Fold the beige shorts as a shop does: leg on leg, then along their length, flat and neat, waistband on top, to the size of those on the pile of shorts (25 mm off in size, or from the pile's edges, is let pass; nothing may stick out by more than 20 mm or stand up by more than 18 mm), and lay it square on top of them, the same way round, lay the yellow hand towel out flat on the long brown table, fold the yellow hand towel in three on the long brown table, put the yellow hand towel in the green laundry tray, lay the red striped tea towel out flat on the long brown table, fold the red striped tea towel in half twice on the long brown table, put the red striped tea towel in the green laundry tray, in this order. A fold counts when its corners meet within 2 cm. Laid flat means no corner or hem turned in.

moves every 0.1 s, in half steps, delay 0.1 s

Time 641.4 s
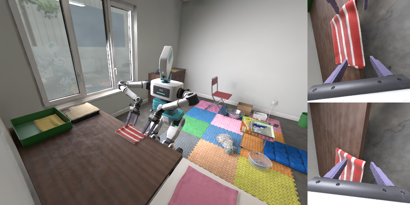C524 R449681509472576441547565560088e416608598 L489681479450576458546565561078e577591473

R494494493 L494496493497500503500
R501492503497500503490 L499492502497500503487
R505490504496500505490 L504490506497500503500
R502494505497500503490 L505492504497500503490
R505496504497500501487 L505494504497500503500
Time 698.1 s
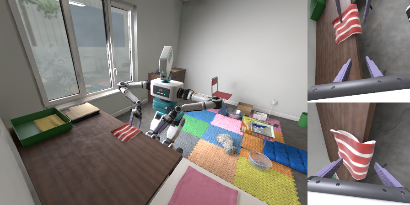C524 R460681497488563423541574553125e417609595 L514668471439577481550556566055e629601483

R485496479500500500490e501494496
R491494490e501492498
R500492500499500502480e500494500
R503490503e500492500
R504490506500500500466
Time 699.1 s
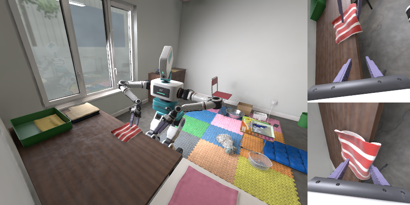C524 R460677496488562423541574553075e417605595 L514668471439577481550556566055e629602483

R506494507500500500489
R506494507
R504494506500500500489
R504494506
R504494506
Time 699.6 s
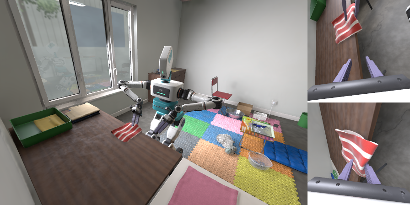C524 R462675499488562423541574553042e417605596 L514668471439577481550556566055e629602483

hold
R501500503
hold
hold
R500500500500500500494
hold
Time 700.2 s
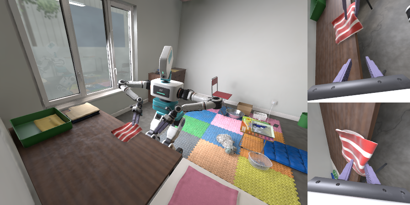C524 R462675500488562423541574553042e417604596 L514668471439577481550556566055e629602483

hold
R502500501500500500494
R502500501500500500494
hold
R500502500500500500494
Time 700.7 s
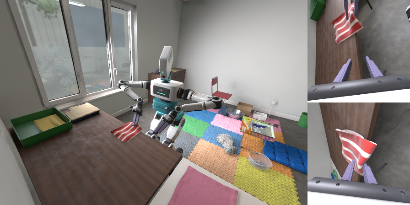C524 R462675500488562423541574553030e417604596 L514668471439577481550556566055e629602483

hold
R499500502500500500497
R501500503500500500494
R502500501500500500494
hold
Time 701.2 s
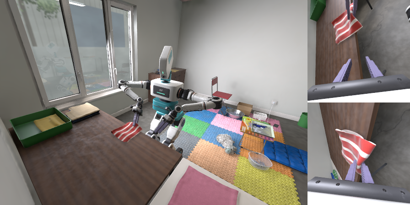C524 R463675500488562423541574553015e417604596 L514668471439577481550556566055e629602483

R500500500500500500497
hold
hold
R500500500500500500496
hold
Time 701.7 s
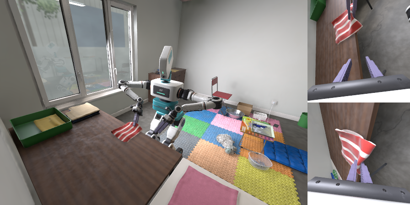C524 R463675500488562423541574553010e417605596 L514668471439577481550556566055e629602483

R500500500500500500497
hold
R501500503
hold
R500500500500500500497
hold
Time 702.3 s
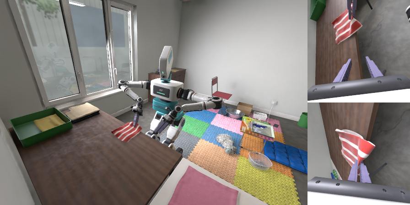C524 R463675500488562423541574553007e417605596 L514668471439577481550556566055e629602483

hold
hold
hold
R498492499503500497500
R498484499507500494500
R499480497507500494500
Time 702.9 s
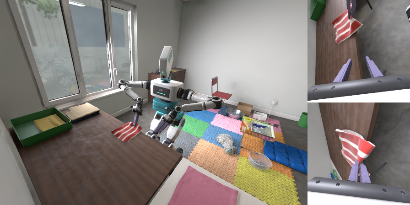C524 R463674500489564424542573554007e417604597 L514668471439577481550556566055e629602483

R497480497507500494500e506466500
R497480497508500495500
R499478497508500495500
R499478497507500494500
R499480497507500494500
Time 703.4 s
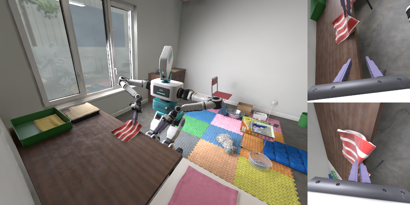C524 R462668499492569428546566559007e418595597 L514668471439577481550556566055e629602483

hold
R501496498
hold
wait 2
R497478497506500496500 L498488495509502504500
R494456493513500490500 L495478490516504508500
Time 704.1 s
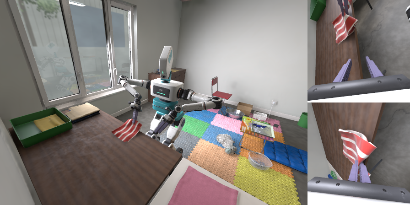C524 R462666499493571430547564561007e418592598 L514668471439577481550556566055e629602483

R493444491515500489500 L495472485517504511500
R494446493515500489500 L494474487518502509500
R494448493515500489500 L494474487518502509500
R495448492515500489500e510472502 L492474486515504510500
R495446492512500492500e511476498 L492474488517504511500
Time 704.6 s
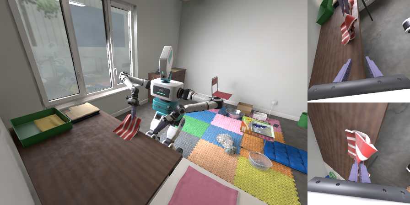C524 R460652497501580440553551568006e421581600 L512662468432573496548549573055e631602485

R494444489509500493500e510482497 L491474490520504510500
R492444488507500494500 L489476489520504510500
R492444488507500494500 L487476489519504512500
R492444488507500494500 L489478489519502512500
R492444488507500494500 L489476489519502512500
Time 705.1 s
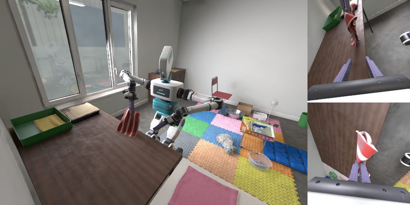C524 R458637494507584447556541572006e424577599 L510655465425566511547540579055e630603484

R491444490508500495500 L489476489519504512500
R491444490508500497500 L488476491520504510500
R493444491 L486478492520504510500
R493444491 L483482494519504512500
R495444492 L482486495519504512500e479502488
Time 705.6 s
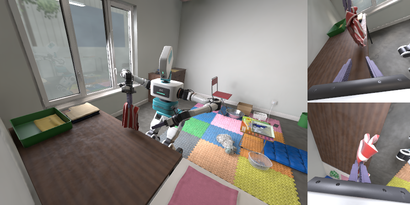C524 R456620491510587452557534575006e428572594 L506648462420553526546528584055e625605480

R497444492 L482486495519502512500
R494444493 L481484495519502512500
R494444493 L482486495520504510500
R494444493e521478489 L482486495520504510500
R494444493e523476490 L482486495519502512500
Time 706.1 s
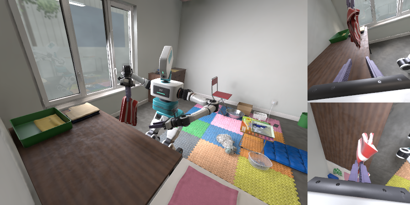C524 R454605489510587452557534575006e432568592 L501644461416540537546517587055e620606478

R496442494497500501500 L480488497517502511500
R500440496495500502500 L479490498518504509500
R496442499495502502500 L479492498518504509500
R497440497497500503500 L482492497517502511500
R497440497496500505500 L482492497517502511500
